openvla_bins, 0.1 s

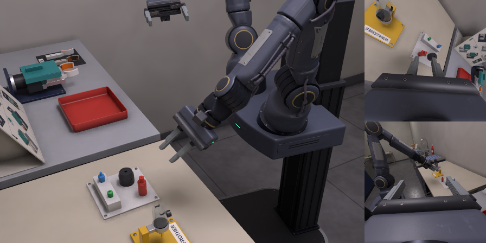R -45 -333 1367, 19 63 -75, -98 17 -11, 110. L -33 78 1073, -69 66 30, -62 -75 22, 32. Camera 791, -2 -85 -53

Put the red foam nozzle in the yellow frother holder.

128 128 128 128 128 128 255 113 136 136 105 157 133 75
